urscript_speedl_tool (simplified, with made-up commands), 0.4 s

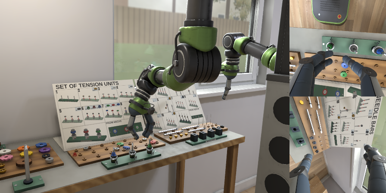R 359 167 1231, -28 72 64, -40 -69 60, 126, tips 0 -75 146, 12 74 147, -12 74 147. L -8 333 949, 7 100 4, -85 8 -52, 23, tips 0 21 146, 12 -20 146, -12 -20 146. Base. Camera 423, 0 19 98, 100 -2 0

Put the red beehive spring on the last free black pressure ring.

right: speedl(in_tool([0.001, 0.000, 0.000, 0.00, 0.00, 0.00]), a=5)
right: rq_move(0)
right: set_thumb([0.000, 0.000, 0.000])
right: set_index([0.000, 0.000, 0.000])
right: set_middle([0.000, 0.000, 0.000])
left: speedl(in_tool([-0.083, 0.201, -0.005, -0.07, 0.02, 0.33]), a=5)
left: rq_move(207)
left: set_thumb([0.000, 0.000, 0.000])
left: set_index([0.000, 0.000, 0.000])
left: set_middle([0.000, 0.000, 0.000])
set_base([0.000, 0.000, 0.000])
